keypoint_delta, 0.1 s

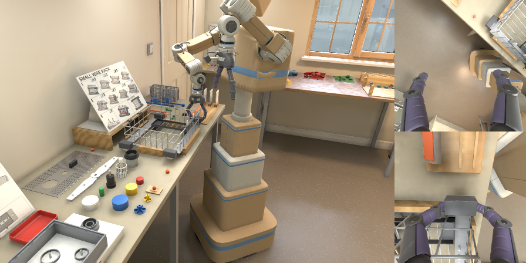R 18 658 1562, 1 100 0, 95 -1 -30, 54, tips 0 -35 146, 0 36 146. L 113 328 1060, 0 100 0, -38 0 92, 126, tips 0 75 146, 0 -74 147. Base. Camera 725, 1 43 90, 100 -3 0

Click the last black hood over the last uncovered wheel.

R498500499513500497484501506t500531490i500455482 L500500500
